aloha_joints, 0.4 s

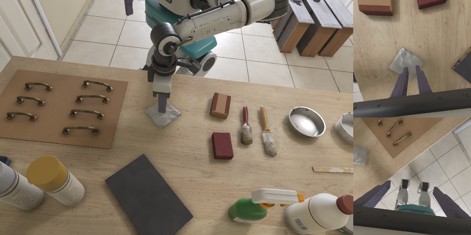R joints 136 -2 -97 70 -44 98 -107, 366 70 250, 0 0 -100, 0 -100 0, 128. L joints -28 124 24 97 118 -79 -26, 440 417 78, 1 2 -100, 71 70 2, 22. Torso joints 230. Camera 728 748 666, -41 -37 -83, -75 65 8
[-0.493, 2.165, 0.419, 1.689, 2.052, -1.373, -0.448, 0.17, 2.375, -0.041, -1.697, 1.230, -0.762, 1.702, -1.868, 1.00, 0.230]

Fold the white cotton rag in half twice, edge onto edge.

[-0.580, 2.138, 0.383, 1.751, 1.957, -1.225, -0.395, 0.17, 2.376, -0.041, -1.697, 1.230, -0.762, 1.702, -1.868, 1.00, 0.230]
